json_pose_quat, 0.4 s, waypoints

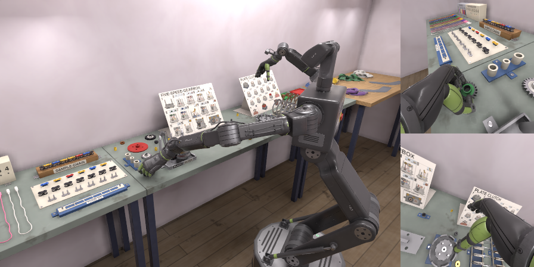R 457 -431 323, 9 15 -98, 86 -51 0, 96, tips 15 -12 123, 21 106 124, 4 106 125, -13 107 122, -28 104 102. L 692 467 11, 43 -22 -88, -45 -89 0, 21, tips 17 -22 106, 17 -72 108, 6 -44 74, -10 -40 66, -22 -39 59. Base. Camera -148 1351 769, 47 -78 -42, -86 -52 -1
{"right": {"position": [0.457, -0.431, 0.323], "rotation": [0.043, -0.865, -0.494, -0.079], "gripper": 0.096, "thumb": [0.015, -0.012, 0.123], "index": [0.021, 0.106, 0.124], "middle": [0.004, 0.106, 0.125], "ring": [-0.013, 0.107, 0.122], "little": [-0.028, 0.104, 0.102]}, "left": {"position": [0.692, 0.467, 0.011], "rotation": [0.057, 0.942, -0.227, 0.240], "gripper": 0.021, "thumb": [0.017, -0.022, 0.106], "index": [0.017, -0.072, 0.108], "middle": [0.006, -0.044, 0.074], "ring": [-0.010, -0.040, 0.066], "little": [-0.022, -0.039, 0.059]}, "base": [0.000, 0.000, 0.000]}

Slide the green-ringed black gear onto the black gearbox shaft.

{"left": {"position": [0.692, 0.467, 0.005], "gripper": 0.016, "thumb": [0.017, -0.025, 0.106], "index": [0.017, -0.067, 0.107], "little": [-0.021, -0.039, 0.058]}}
